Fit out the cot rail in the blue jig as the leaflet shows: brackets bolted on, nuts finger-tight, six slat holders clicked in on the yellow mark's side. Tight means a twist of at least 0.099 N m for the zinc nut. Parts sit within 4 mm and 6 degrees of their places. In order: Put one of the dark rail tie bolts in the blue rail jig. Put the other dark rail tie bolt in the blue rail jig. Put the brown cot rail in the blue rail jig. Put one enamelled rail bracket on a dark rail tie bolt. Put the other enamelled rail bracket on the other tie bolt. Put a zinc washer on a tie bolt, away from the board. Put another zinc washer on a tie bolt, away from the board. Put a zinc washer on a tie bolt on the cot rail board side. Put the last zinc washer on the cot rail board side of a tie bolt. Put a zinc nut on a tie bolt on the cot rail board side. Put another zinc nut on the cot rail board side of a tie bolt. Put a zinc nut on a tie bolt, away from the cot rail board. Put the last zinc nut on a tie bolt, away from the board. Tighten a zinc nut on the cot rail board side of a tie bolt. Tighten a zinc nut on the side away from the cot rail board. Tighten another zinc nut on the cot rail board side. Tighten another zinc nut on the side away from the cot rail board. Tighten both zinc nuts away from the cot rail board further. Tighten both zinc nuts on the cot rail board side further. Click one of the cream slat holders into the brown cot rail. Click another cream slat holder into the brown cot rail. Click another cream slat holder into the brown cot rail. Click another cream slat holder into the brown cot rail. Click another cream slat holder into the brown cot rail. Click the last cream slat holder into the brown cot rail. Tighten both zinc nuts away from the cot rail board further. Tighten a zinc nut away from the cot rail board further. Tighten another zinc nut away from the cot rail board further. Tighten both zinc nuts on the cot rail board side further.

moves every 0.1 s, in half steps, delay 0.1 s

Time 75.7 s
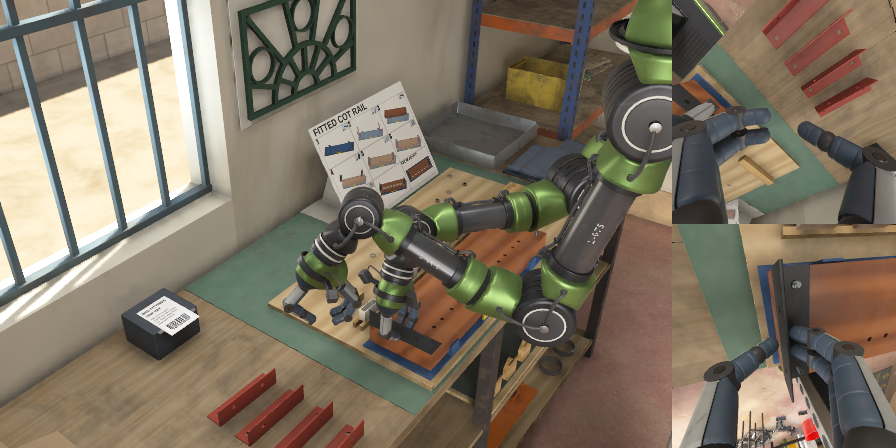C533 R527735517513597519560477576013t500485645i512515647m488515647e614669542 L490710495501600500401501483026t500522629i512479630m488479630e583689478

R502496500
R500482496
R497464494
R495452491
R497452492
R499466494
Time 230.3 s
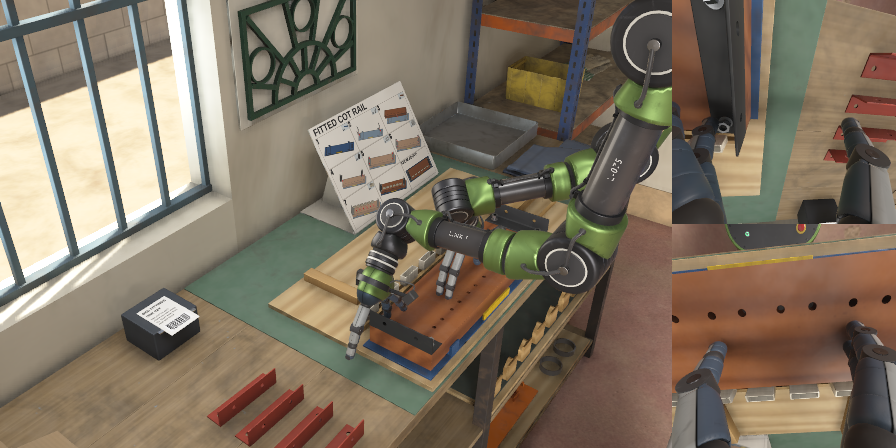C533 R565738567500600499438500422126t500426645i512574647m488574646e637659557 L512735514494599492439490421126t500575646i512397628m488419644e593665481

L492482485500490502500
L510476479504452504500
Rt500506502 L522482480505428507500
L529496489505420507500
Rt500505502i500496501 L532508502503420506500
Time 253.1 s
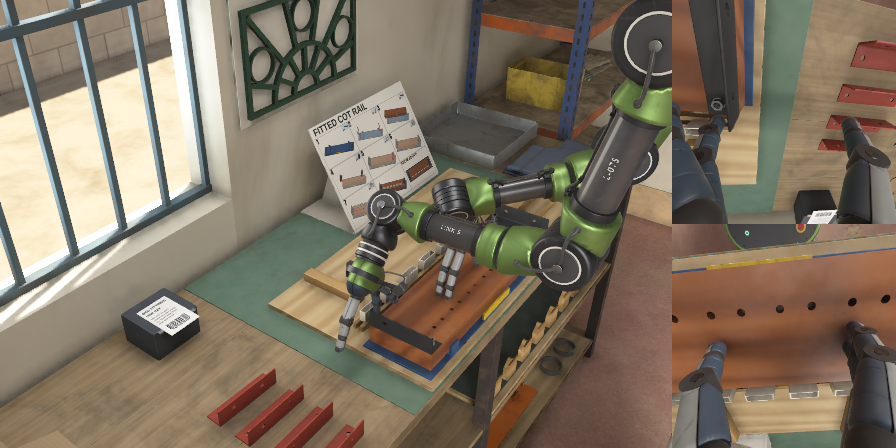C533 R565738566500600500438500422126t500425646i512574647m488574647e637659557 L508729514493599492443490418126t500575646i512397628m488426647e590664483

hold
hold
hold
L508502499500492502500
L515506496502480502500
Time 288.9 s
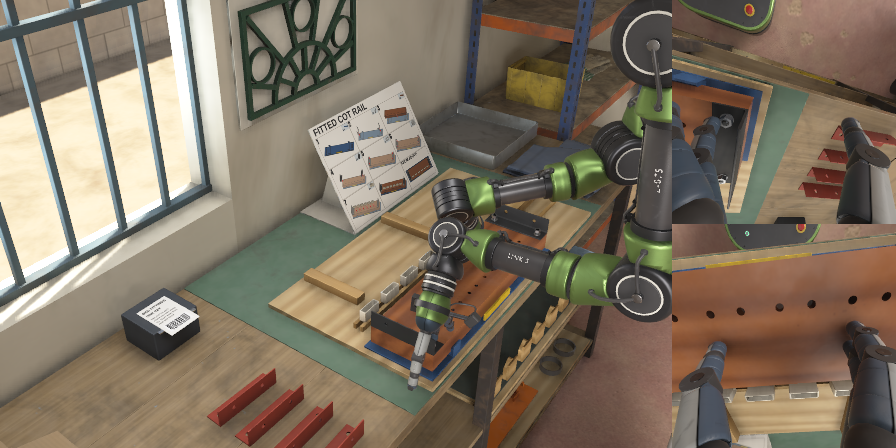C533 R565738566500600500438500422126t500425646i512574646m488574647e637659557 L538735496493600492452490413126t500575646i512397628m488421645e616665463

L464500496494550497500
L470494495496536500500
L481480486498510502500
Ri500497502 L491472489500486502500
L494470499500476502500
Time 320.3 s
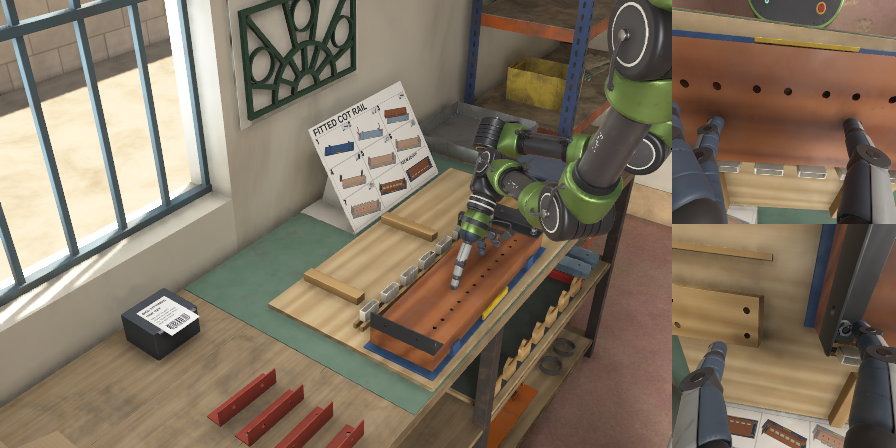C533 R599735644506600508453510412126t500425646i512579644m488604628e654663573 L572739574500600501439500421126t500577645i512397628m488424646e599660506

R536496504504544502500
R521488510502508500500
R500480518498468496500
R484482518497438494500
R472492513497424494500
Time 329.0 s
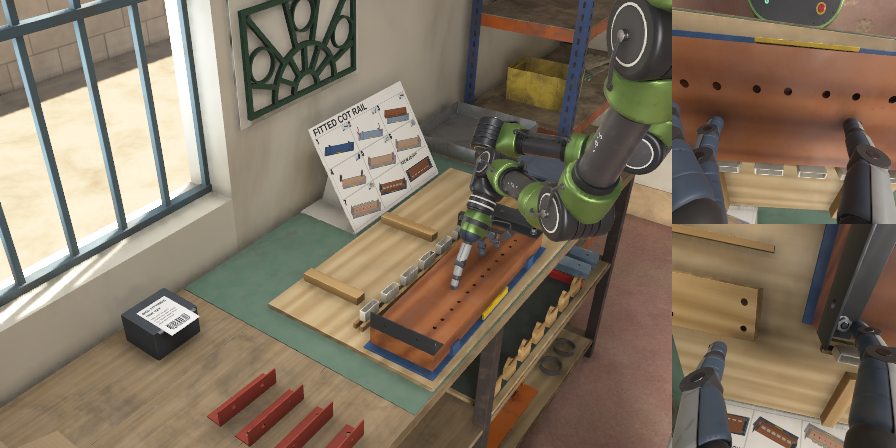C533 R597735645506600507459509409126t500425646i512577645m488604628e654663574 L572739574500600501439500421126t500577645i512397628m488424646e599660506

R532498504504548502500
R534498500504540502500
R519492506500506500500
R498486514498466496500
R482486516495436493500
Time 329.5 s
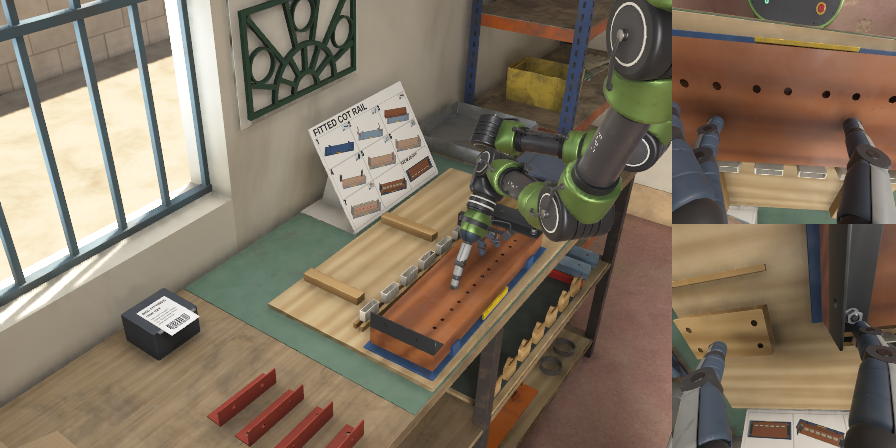C533 R602735646506599508434510425126t500425646i512579644m488604628e653662575 L572739574500600501439500421126t500577645i512397628m488424646e599660506

R473492511495422493500
R468504502497418494500
R467512492497424494500
R471514487498446496500
R479514486500474498500
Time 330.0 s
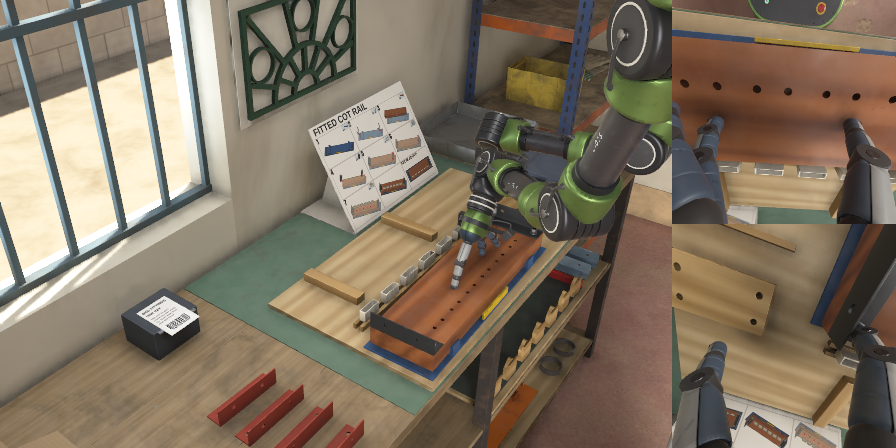C533 R597734648506600508480509402126t500425646i512575646m488604628e655663573 L572739574500600501439500421126t500577645i512397628m488424646e599660506

R494510485502506502500
R502504486504528504500
R505502489506544505500
R505500491507550505500
R506498497507552505500
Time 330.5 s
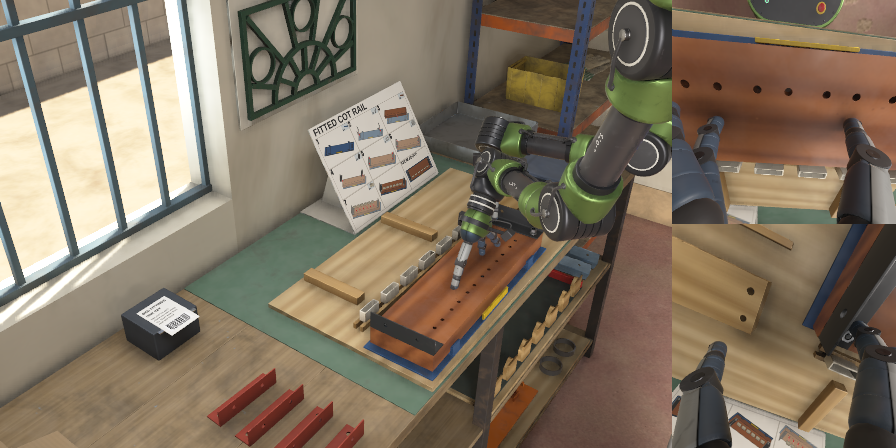C533 R596735645506600507480508402126t500425646i512578645m488604628e655663572 L572739574499600501439500421126t500577645i512397628m488424646e599660506

R512496501506550505500
R520496504504550504500
R528496505504550502500
R534498504504548502500
R534498502504542502500
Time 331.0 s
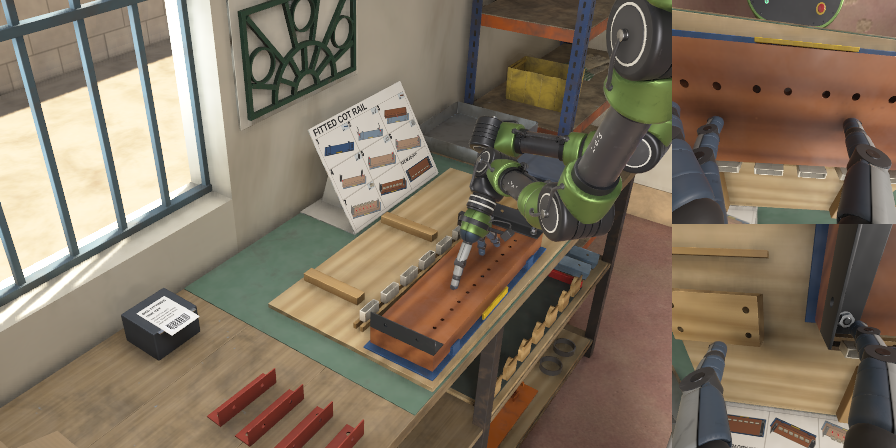C533 R598735645506600508446510416126t500425646i512577645m488604628e653663574 L572739574500600501439500421126t500577645i512397628m488424646e599660506

R519492506500506500500
R499486512496466496500
R480486514495434493500
R473494511497422494500
R468504502497420494500
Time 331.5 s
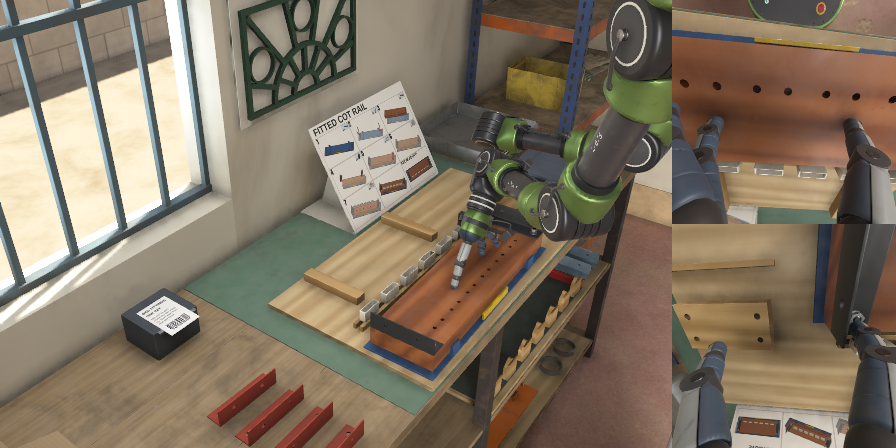C533 R601733647506600507447509416126t500425646i512576646m488604628e654663575 L572739574500600501439500421126t500577645i512397628m488424646e599660506

R468510494497424494500
R477510491498446496500
hold
hold
hold
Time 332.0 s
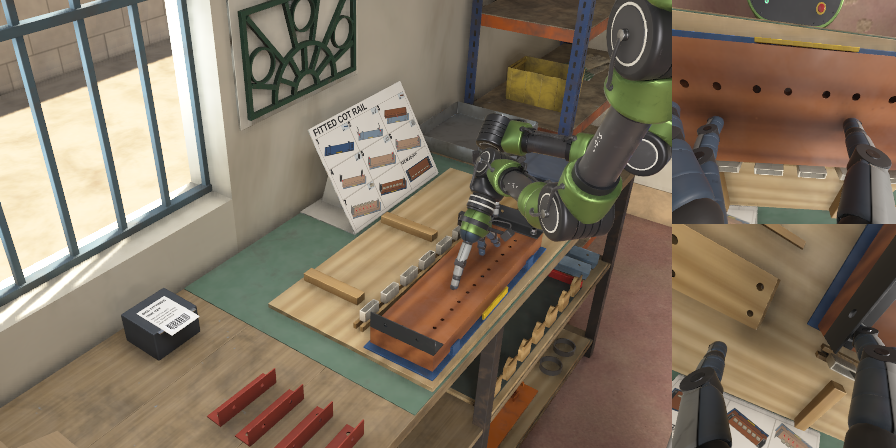C533 R595735647507599508491508401126t500425646i512575646m488604628e656664572 L572739574500600501439500421126t500577645i512397628m488424646e599660506

hold
R493502495
R489504493500502500500
R493504487502516502500
R502502486504532504500
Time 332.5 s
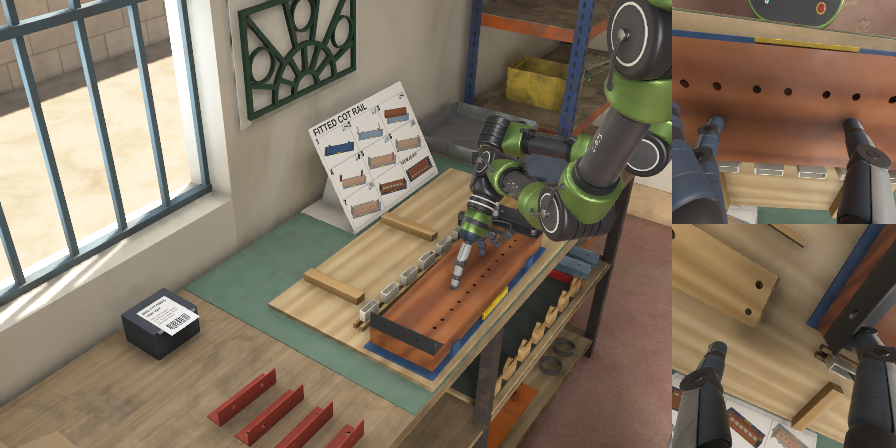C533 R595735647507599508492509401126t500425646i512574647m488604628e656664572 L572739574499600501439500421126t500577645i512397628m488424646e599660506

R505500489504544504500
R505496493504550504500
R504494498506552505500
R510496503506552505500
R520498504504550504500
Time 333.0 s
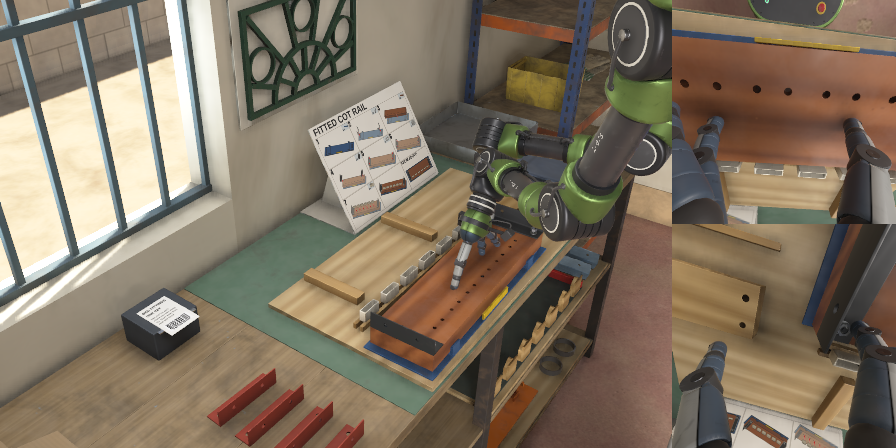C533 R596735644506600508466510406126t500425646i512578645m488604628e654663573 L572739574500600501439500421126t500577645i512397628m488424646e599660506

R528498505504550504500
R534498502504548502500
R534496502502540502500
R519492506500506498500
R498486514496466496500
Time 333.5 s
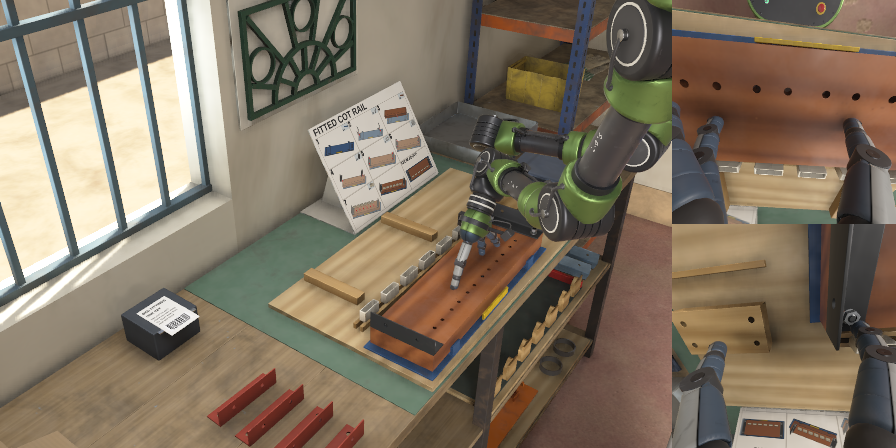C533 R601735646506599509435510424126t500425646i512578645m488604628e653662575 L572739574500600501439500421126t500577645i512397628m488424646e599660506

R480486514497436494500
R473492511495422493500
R468504502497420494500
R466512494497424494500
R471514487498446496500
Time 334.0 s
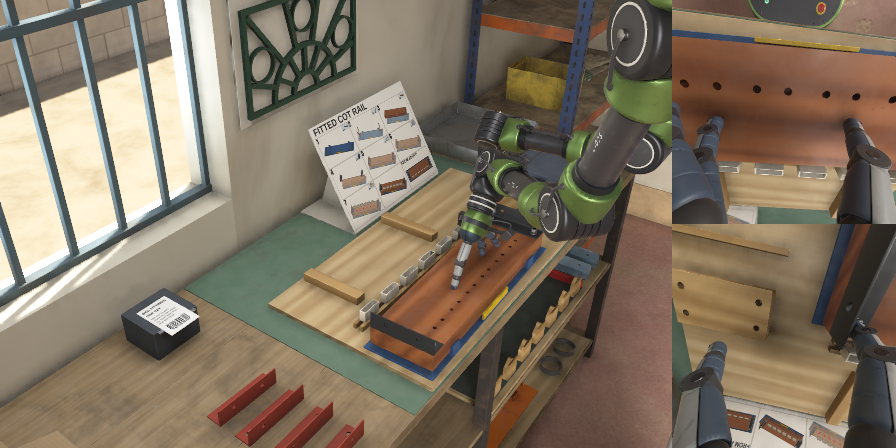C533 R598733648506600507469509405126t500425646i512575647m488604628e655663574 L572739574499600501439500421126t500577645i512397628m488424646e599660506

R479514486500474498500
R494510485502506502500
R506508485504528502500
R512504487506542505500
R511504489507548505500
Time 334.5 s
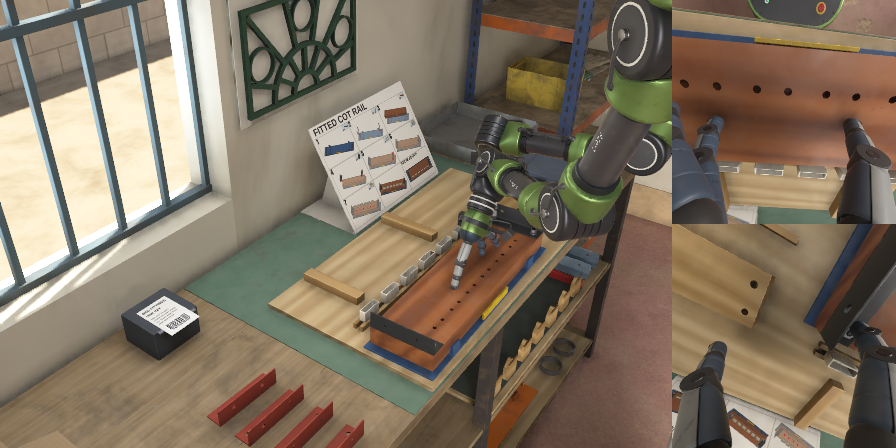C533 R595735646506600507486507401126t500425646i512578645m488604628e655663573 L572739574499600501439500421126t500577645i512397628m488424646e599660506

R513502495508550503500
R514498502506550503500
R520498504504548502500
R526498505504548504500
R532498502504548504500
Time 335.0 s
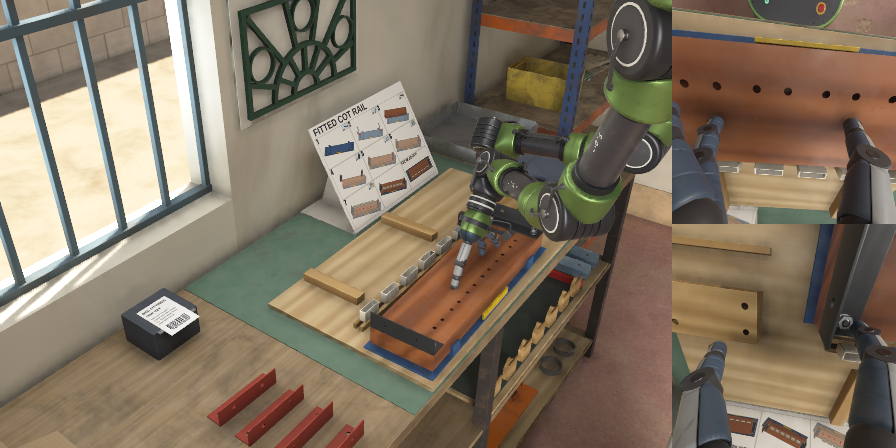C533 R597735645506600508452510413126t500425646i512577645m488604628e653663574 L572739574500600501439500421126t500577645i512397628m488424646e599660506

R536496500504544502500
R525486507502520500500
R513476512500496498500
R501472510498490498500
R493472505500500500500
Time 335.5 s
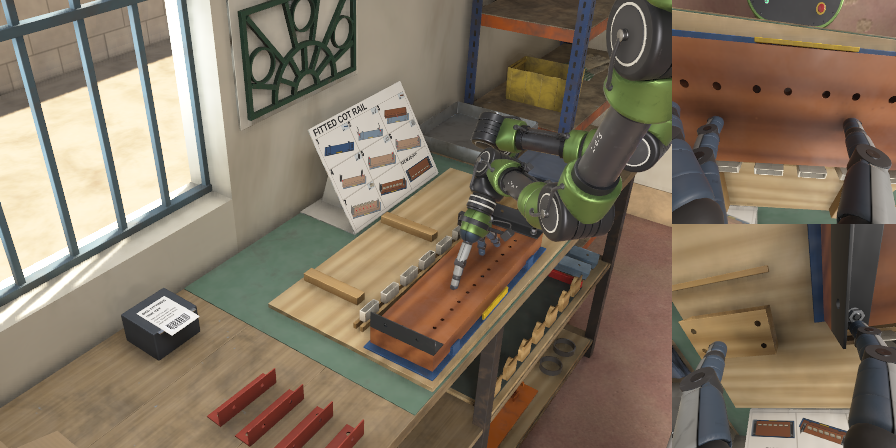C533 R603733646506600508434510426126t500425646i512576646m488604628e653663575 L572739574500600501439500421126t500577645i512397628m488424646e599660506

R490474501502512500500
R488478499502516500500
R492484497
hold
hold
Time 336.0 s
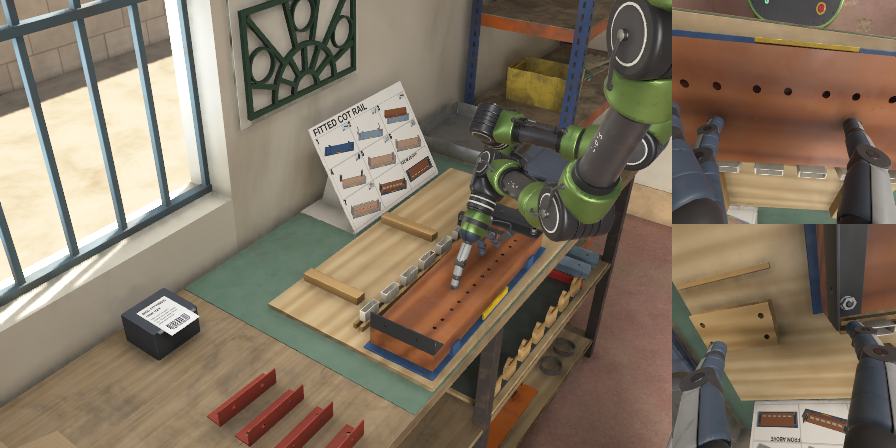C533 R601728647506599508430510429126t500425646i512574647m488604628e652662576 L572739574500600501439500421126t500577645i512397628m488424646e599660506

hold
hold
R498502498500492500500
R494504499498482500500
R492506499498468498500
R488508499498458496500
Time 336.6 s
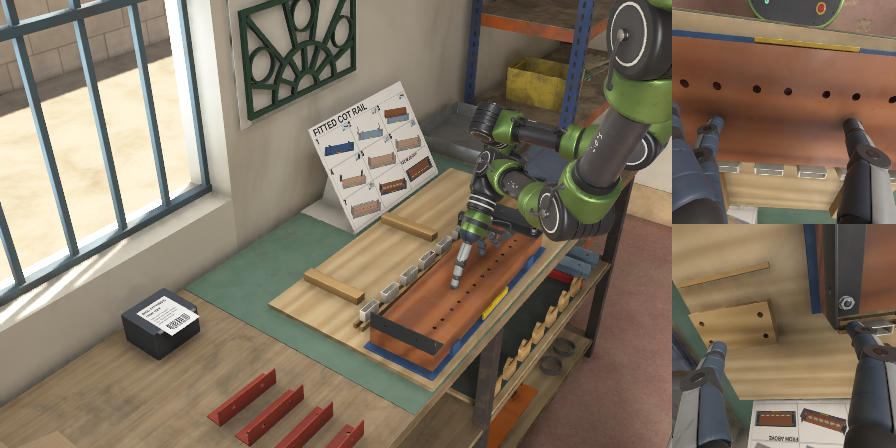C533 R601728647506599508433510427126t500425646i512574647m488604628e652662576 L572739574500600501439500421126t500577645i512397628m488424646e599660506

R484510498496444496500
R482514498496436496500
R482514498496434496500
R482514498498438496500
R486518498498450496500
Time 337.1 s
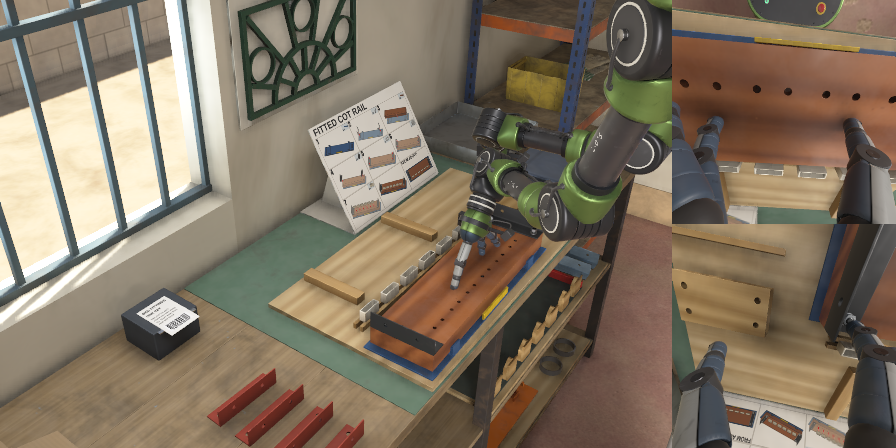C533 R597731647506599508467510406126t500425646i512574647m488604628e655663573 L572739574500600501439500421126t500577645i512397628m488424646e599660506

R488524497498464498500
R489522495498480500500
R487516492500494500500
R493506489502512502500
R500502486504530504500
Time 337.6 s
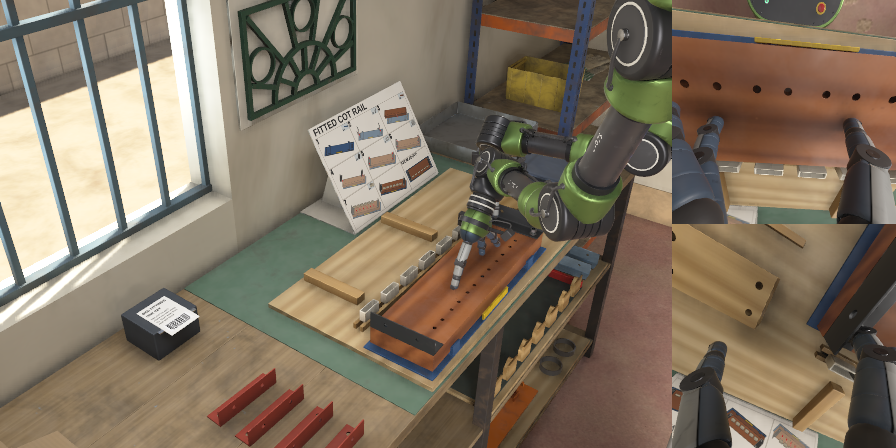C533 R595735647507599508492508401126t500425646i512573647m488604628e656664572 L572739574499600501439500421126t500577645i512397628m488424646e599660506

R504498486505544507500
R503498488505550507500
R501498494505554507500
R500500500505556507500
R501500506507558507500
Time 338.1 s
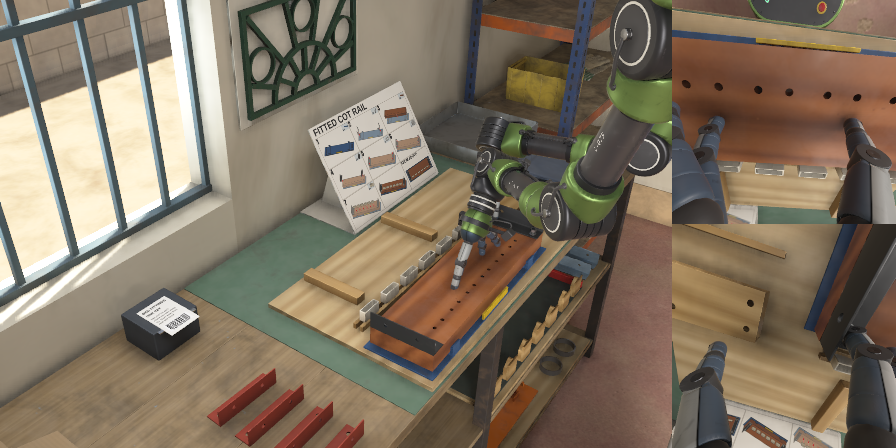C533 R599735645507599507469509405126t500425646i512564650m488604628e656663572 L573739574499600501439500421126t500577645i512397628m488425647e599660506

R505500509507558507500
R513500508507558507500
R515498508507552505500
R498490516508520503500
R479484524504480500500
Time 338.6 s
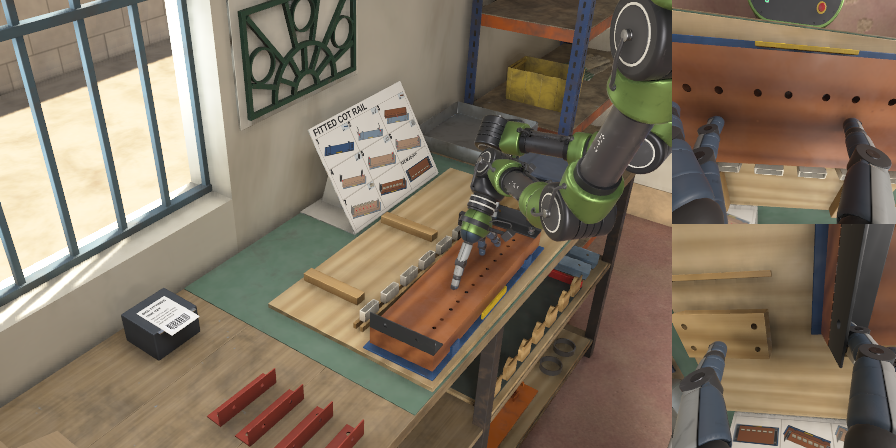C533 R604735644507600506440509420126t500425646i512568649m488604628e654663574 L572739574499600501439500421126t500577645i512397628m488425646e599660506

R469484521500448496500
R468488515497430494500
R470500501497426494500
R471510491496428496500
R473514487498448498500
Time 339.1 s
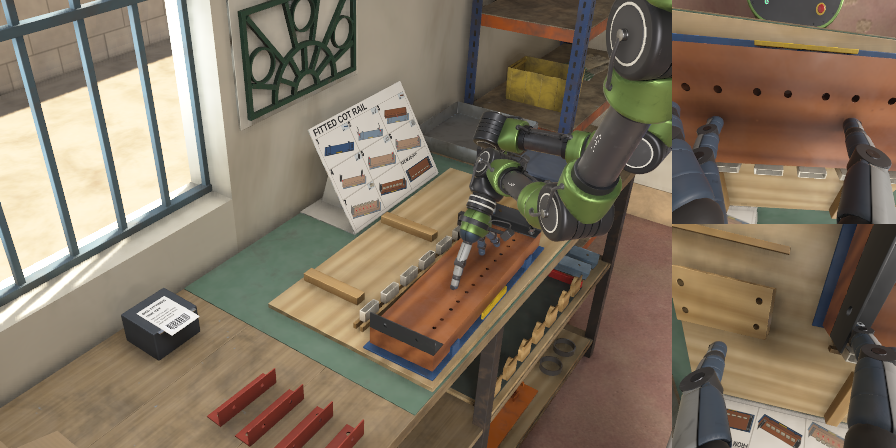C533 R598733648507599508470510405126t500425646i512572647m488604628e655663574 L572739574500600500439500421126t500577645i512397628m488424646e599660506

R479512486500474500500
R489506487502506502500
R504502486502530502500
R510498487504542504500
R511496491504548504500
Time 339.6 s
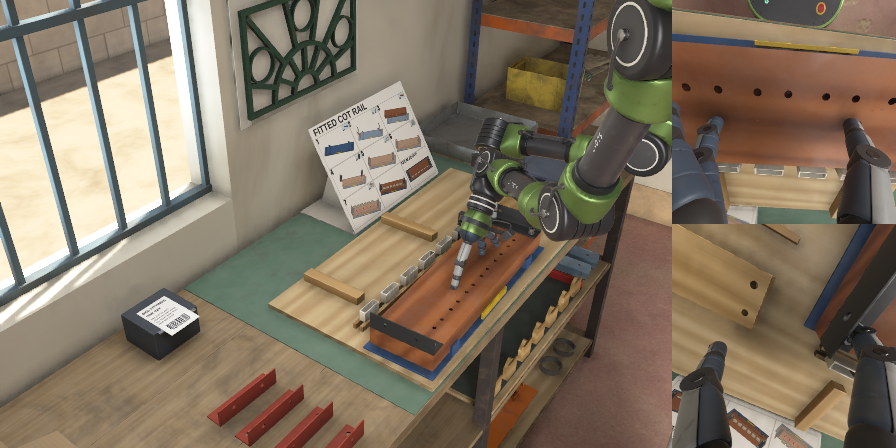C533 R595736646506599508485509402126t500425646i512573647m488604628e656663572 L572739574499600501439500421126t500577645i512397628m488424646e599660506

R508496497504550504500
R508496503504550504500
R513496506504550504500
R523498507504550504500
R534496506504550504500
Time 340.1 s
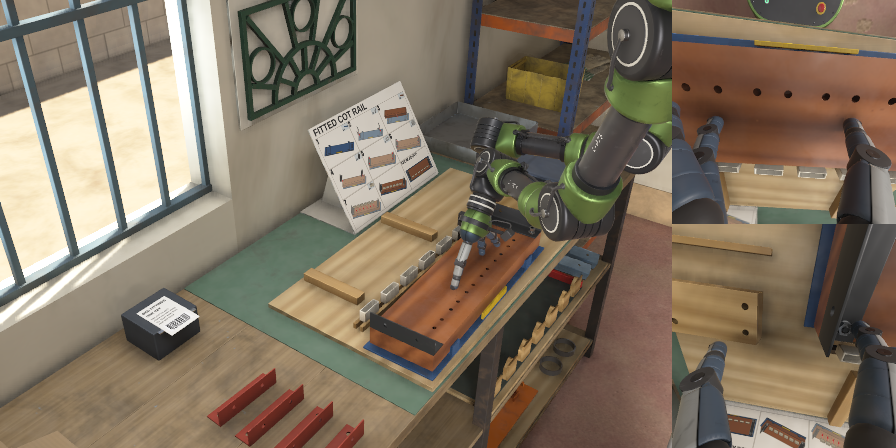C533 R597735645506600508454510412126t500425646i512579645m488604628e653663574 L572739574500600501439500421126t500577645i512397628m488424646e599660506

R536496504504544502500
R521490508502510498500
R500486514498470496500
R482488516497438494500
R472494513497424492500
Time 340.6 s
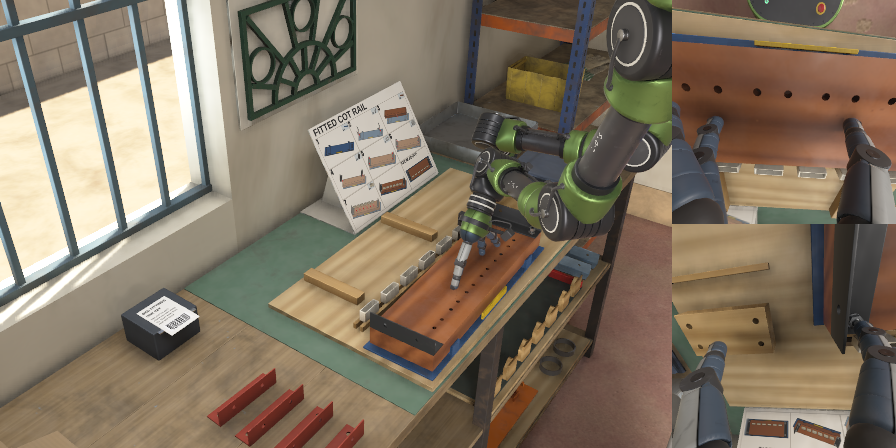C533 R602734647505600508439510421126t500425646i512580644m488604628e653663575 L572739574499600500439500421126t500577645i512397628m488424646e599660506

R470504503497420494500
R469512492497426494500
R473514487498448496500
R477510487500476498500
R491504487502506502500
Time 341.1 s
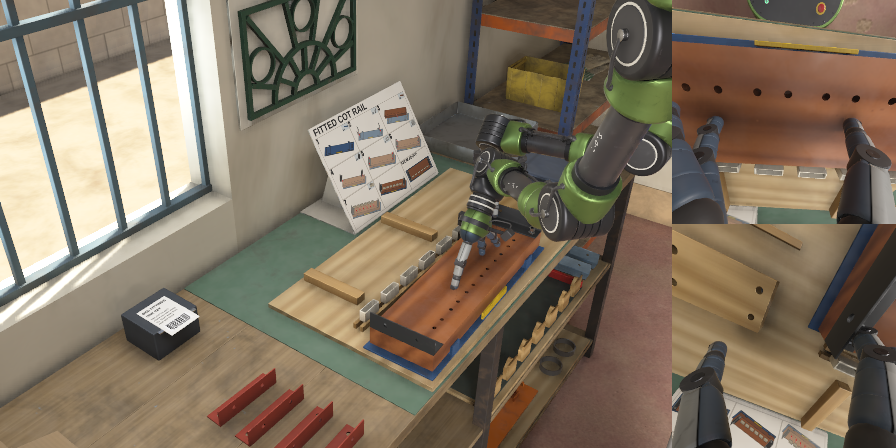C533 R596735647507599508488509401126t500425646i512574647m488604628e656663573 L572739574500600501439500421126t500577645i512397628m488424646e599660506

R504500486502528504500
R510498487504542504500
R511496491504548504500
R510496497504550504500
R510496503504550504500
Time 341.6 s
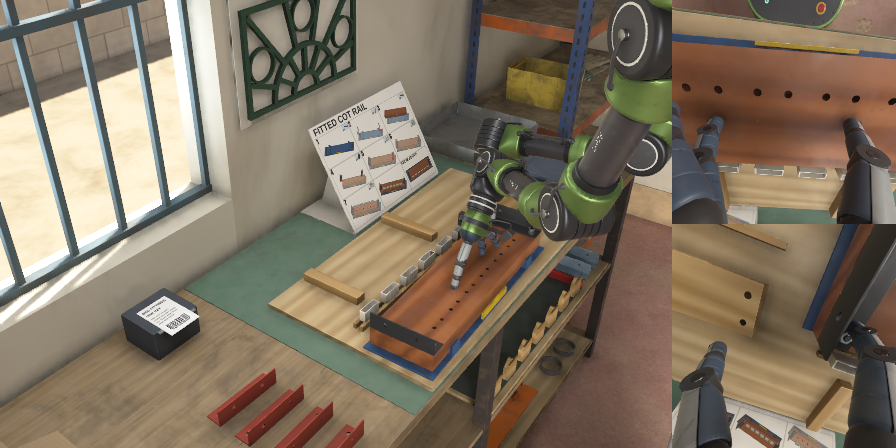C533 R596736645507599508473510404126t500425646i512575646m488604628e655663572 L572739574499600501439500421126t500577645i512397628m488424646e599660506

R517498506504550504500
R523496507504550504500
R532496506504550504500
R536496504504546502500
R527488509502522500500
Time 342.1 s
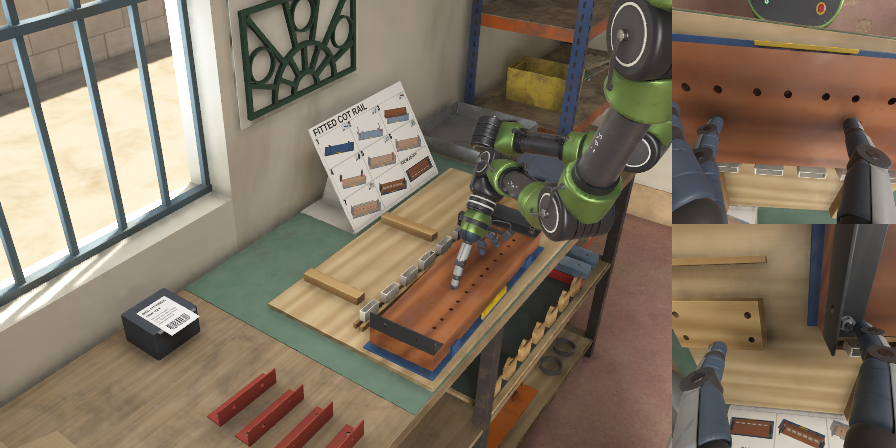C533 R600735645505600508441510420126t500425646i512581644m488604628e653662575 L572739574500600501439500421126t500577645i512397628m488424646e599660506

R515476514500498498500
R503472512500494498500
R495472506502504498500
R492474499502512500500
R490478497502516500500
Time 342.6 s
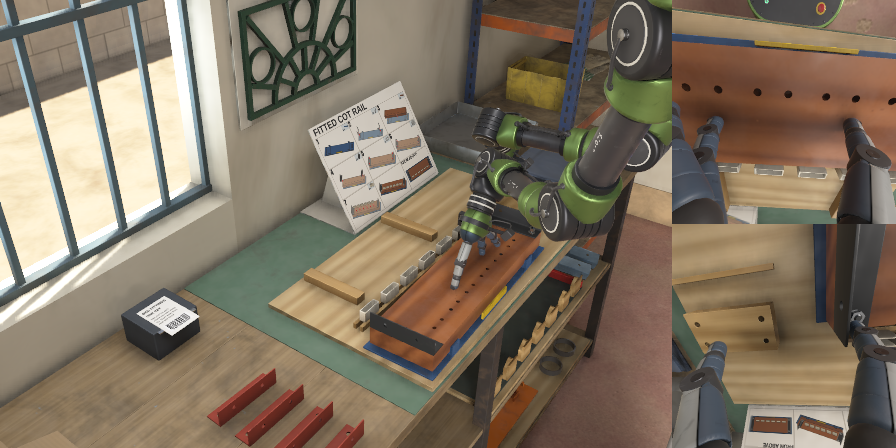C533 R602731647506600508435510425126t500425646i512575646m488604628e653662575 L572739574499600501439500421126t500577645i512397628m488424646e599660506

R494484497
hold
hold
hold
hold
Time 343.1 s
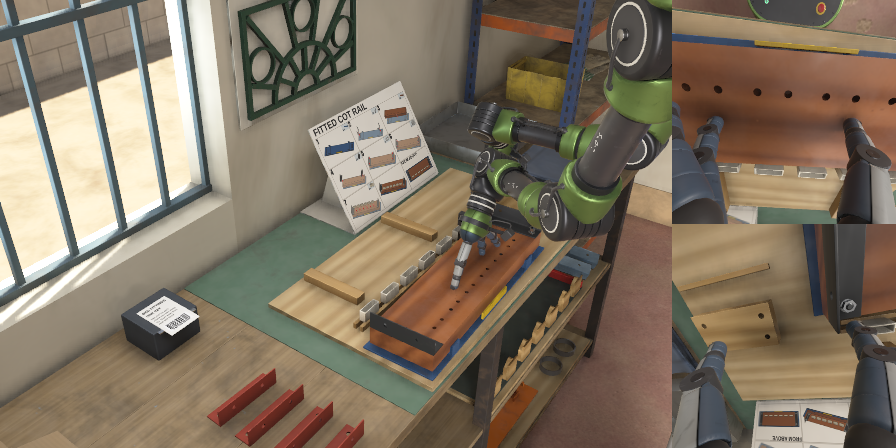C533 R601728647506599508430510430126t500425646i512574647m488604628e652662576 L572739574500600501439500421126t500577645i512397628m488424646e599660506

hold
R522488480
R549480459
R582482435
R600492421500498500500
R595508424
R580518437
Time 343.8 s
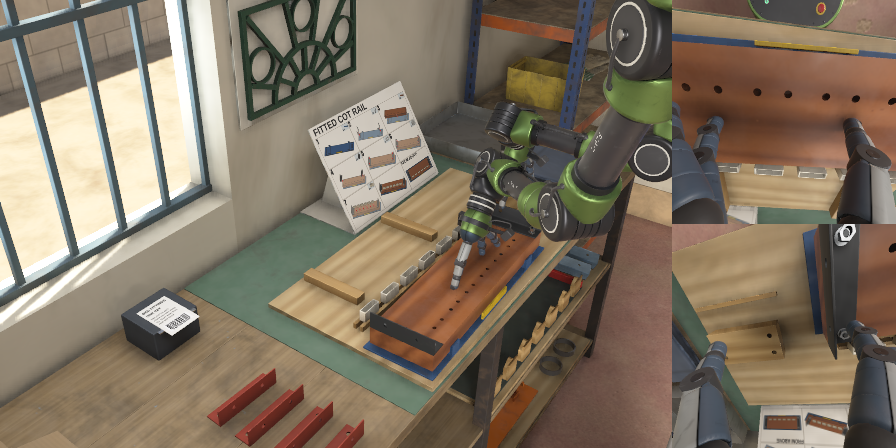C533 R612726639506599509430510429126t500425646i512574647m488604628e663665567 L572739574500600501439500421126t500577645i512397628m488424646e599660506

R549516461500500500500
R522510480
hold
hold
hold
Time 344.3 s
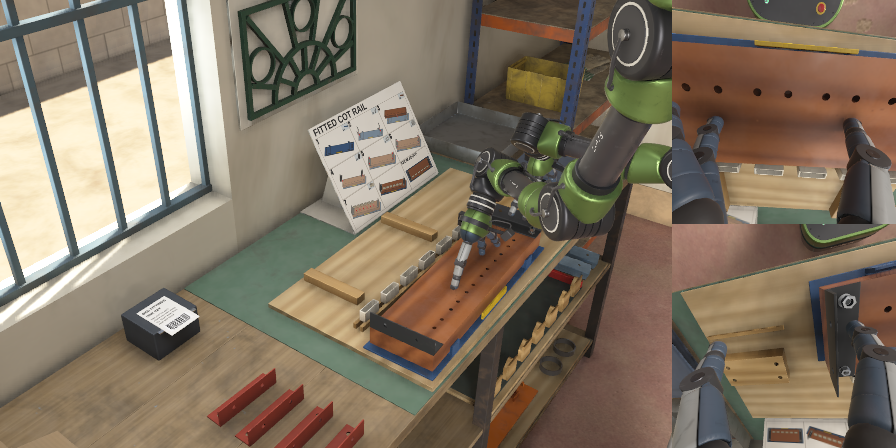C533 R623728631506599509430510429126t500425646i512574647m488604628e673666559 L572739574500600501439500421126t500577645i512397628m488424646e599660506

hold
R498500498500492500500
R496502498498482498500
R492504499498468498500
R488506499496456496500
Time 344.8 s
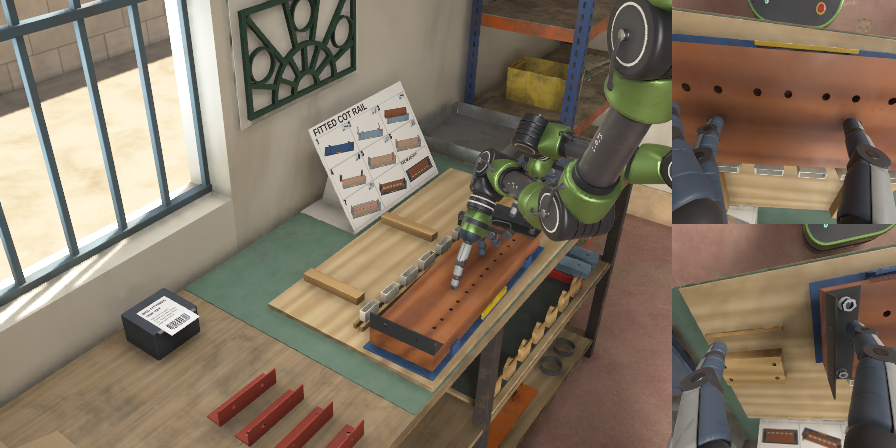C533 R622729631506599508435510425126t500425646i512574647m488604628e674666558 L572739574500600501439500421126t500577645i512397628m488424646e599660506

R486508498496444496500
R482508498497436494500
R482508498496434496500
R484510498496438496500
R488516499498450498500
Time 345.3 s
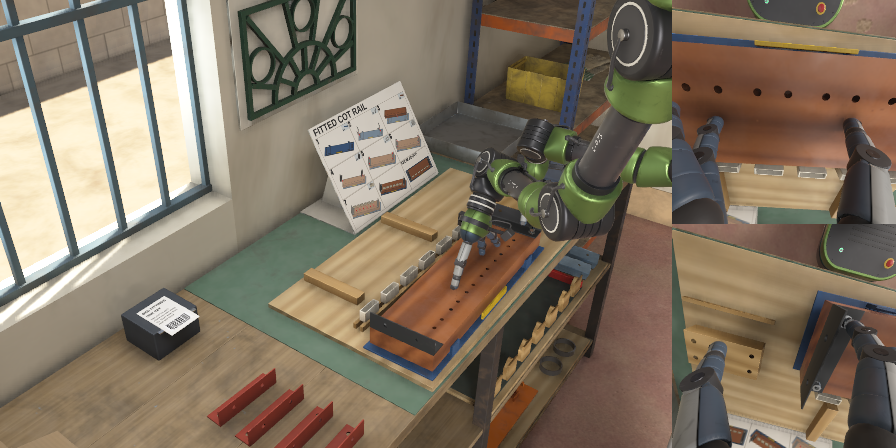C533 R619730631507599508472509404126t500425646i512574647m488604628e677666556 L572739574500600501439500421126t500577645i512397628m488424646e599660506

R490524497498464498500
R489524495500480498500
R487520492500494500500
R493512489502512502500
R504504486504530504500
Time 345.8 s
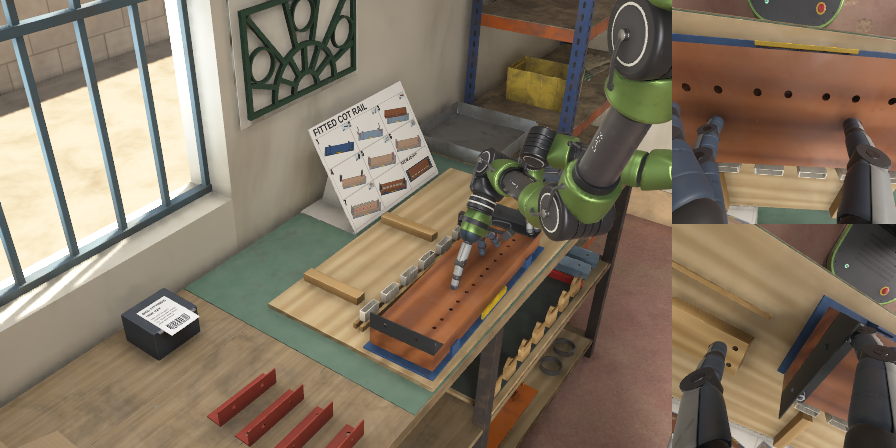C533 R617735630507599508492509401126t500425646i512573647m488604628e678666555 L572739574499600501439500421126t500577645i512397628m488424646e599660506

R508500487504542504500
R505498489504550504500
R504498496506552505500
R504496502505554507500
R505496507505554507500
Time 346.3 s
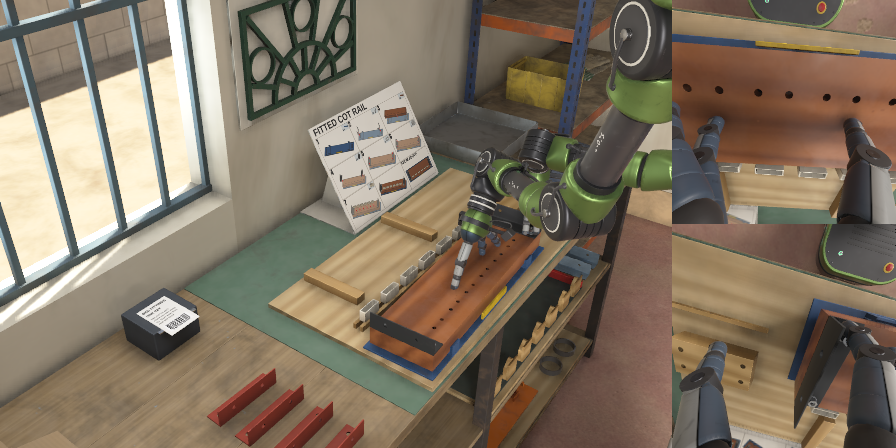C533 R621735628508599507466510406126t500425646i512569649m488604628e678666555 L573739574499600501439500421126t500577645i512397628m488425647e599660506

R507496511507556507500
R511496511507558507500
R513494512507552507500
R498484518504518502500
R479474526502480500500
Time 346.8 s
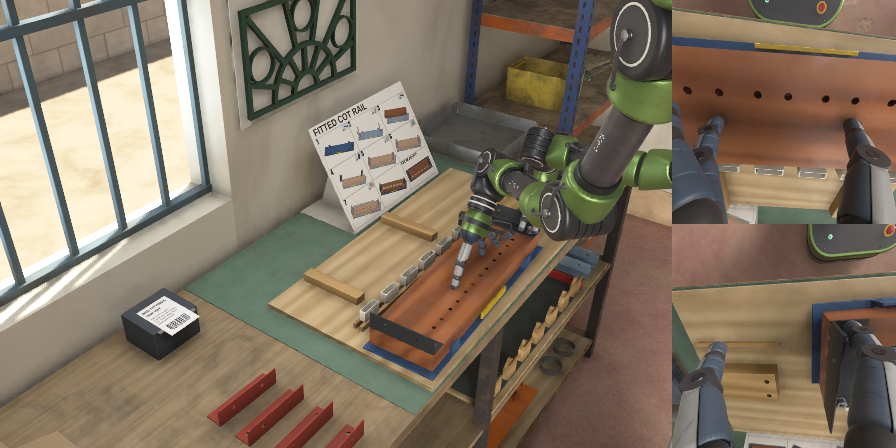C533 R626735627507600507439510421126t500425646i512572647m488604628e677666556 L572739574499600501439500421126t500577645i512397628m488424646e599660506

R463472528500448498500
R457480523498434498500
R459496509496430498500
R466512494496432496500
R473518487498452498500
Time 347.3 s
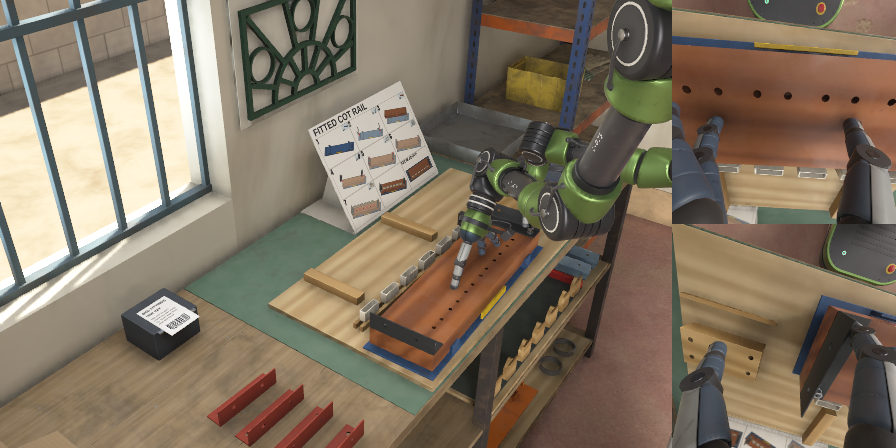C533 R619733631507599508477509403126t500425646i512573647m488604628e677666556 L572739574500600500439500421126t500577645i512397628m488424646e599660506

R479518486
R491510487500508502500
R504504486502530504500
R511498489504542504500
R511498491504548504500
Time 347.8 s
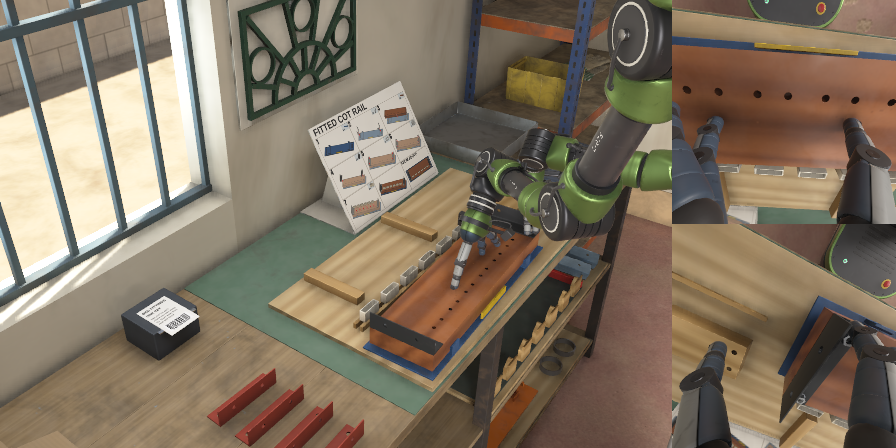C533 R617735629506599508483509402126t500425646i512575646m488604628e678666555 L572739574499600501439500421126t500577645i512397628m488424646e599660506

R510496497504550504500
R510496501504550504500
R515498506504550504500
R523498507504550502500
R532498506504550502500
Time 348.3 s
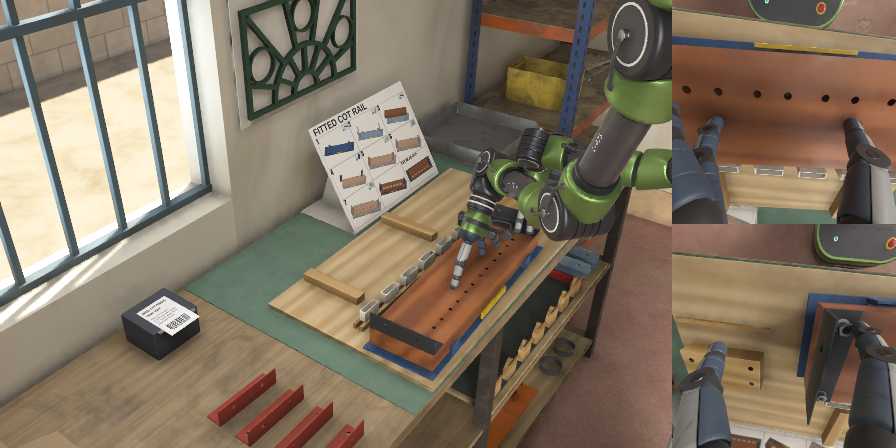C533 R620735628506600508451510413126t500425646i512579645m488604628e676666557 L572739574500600501439500421126t500576645i512397628m488424646e599660506

R534496504504542502500
R519486510502508500500
R500476516498470496500
R484478518497438494500
R474488513495424493500
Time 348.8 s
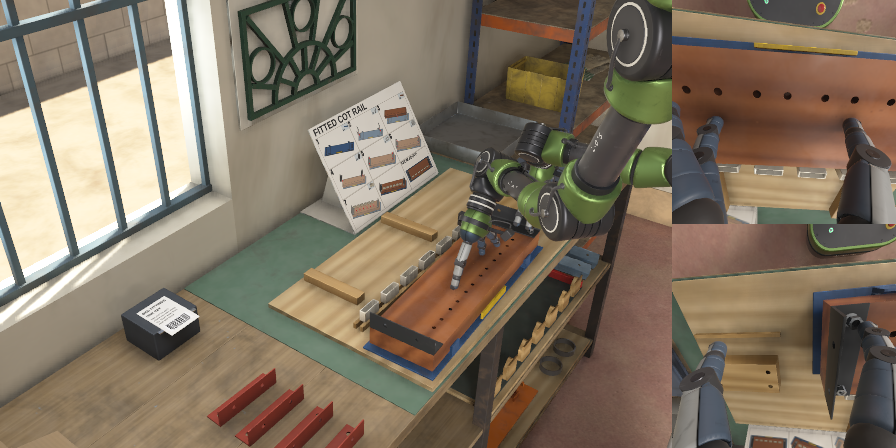C533 R623733630506600508444510418126t500425646i512581644m488604628e675666557 L572739574500600500439500421126t500576645i512397628m488424646e599660506

R470502503497420494500
R469512492497424494500
R471518489498448496500
R479518486
R491512487502506502500
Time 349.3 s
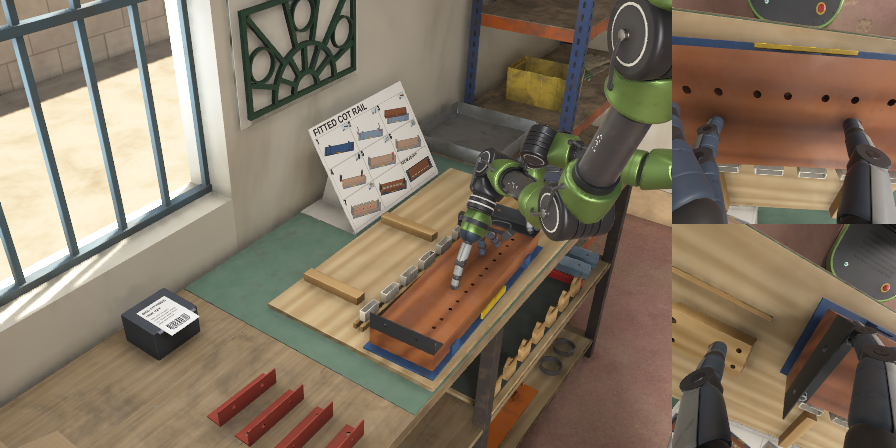C533 R617734630507599508491509401126t500425646i512574647m488604628e678666555 L572739574500600501439500421126t500576645i512397628m488424646e599660506

R504504486504528504500
R510500487504542504500
R511496491504548504500
R510496497504550504500
R510496503504550504500
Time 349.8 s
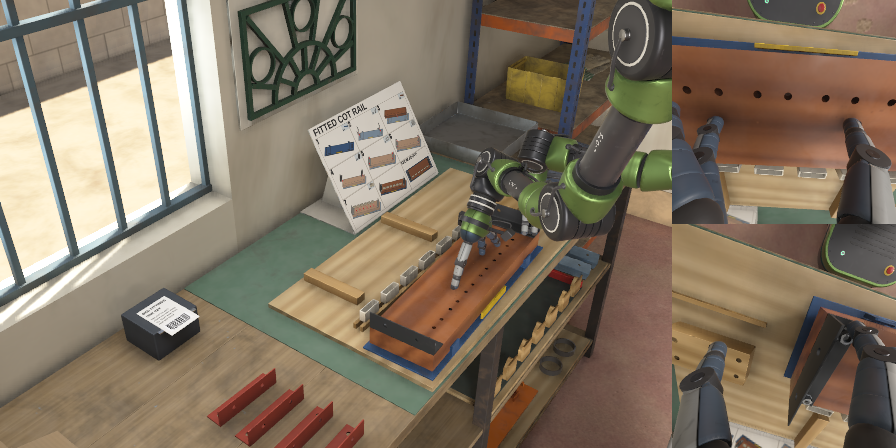C533 R619735628506599508470510405126t500425646i512576646m488604628e678666555 L572739574499600501439500421126t500577645i512397628m488424646e599660506

R515498506504550504500
R523496507504550504500
R532496506504550502500
R534496504504544502500
R519486510502510500500
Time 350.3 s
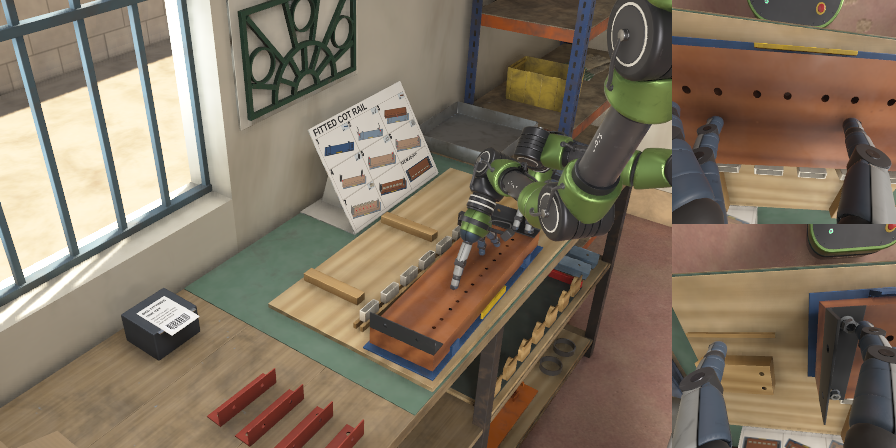C533 R623735629506599508439510421126t500425646i512582643m488604628e675666557 L572739574500600500439500421126t500576645i512397628m488424646e599660506

R500478516498470496500
R484478518497438494500
R474488513495424493500
R470502503497420494500
R468510494497426494500
